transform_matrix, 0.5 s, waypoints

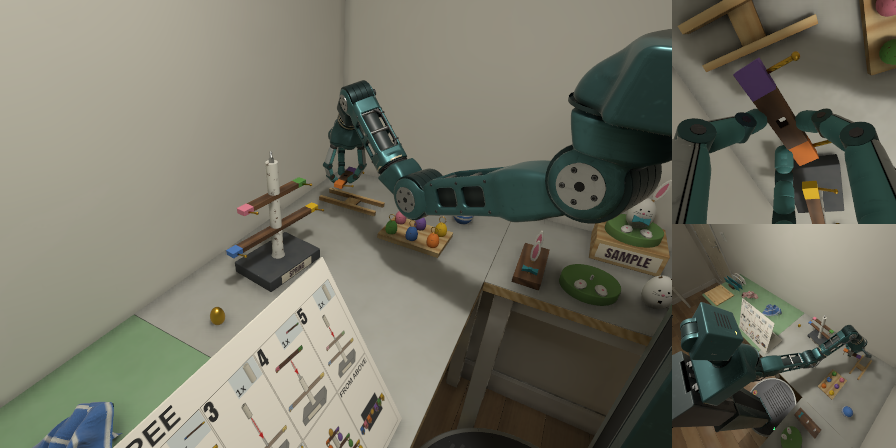R 660 -183 144, 8 0 -100, -74 67 -6, 32, tips 0 -26 153, 18 11 154, -23 13 153. Base. Camera 32 612 617, 54 -66 -53, -77 -64 1
matrix: -0.669 -0.739 0.084 0.660 -0.741 0.671 0.004 -0.183 -0.060 -0.060 -0.996 0.144; gripper: 0.032; thumb: 0.000 -0.026 0.153; index: 0.018 0.011 0.154; middle: -0.023 0.013 0.153
base: 0.000 0.000 0.000

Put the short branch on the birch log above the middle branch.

matrix: -0.769 -0.635 0.076 0.673 -0.638 0.770 -0.019 -0.044 -0.046 -0.063 -0.997 0.278; gripper: 0.017; thumb: 0.000 -0.024 0.152; index: 0.007 0.004 0.149; middle: -0.019 0.011 0.152
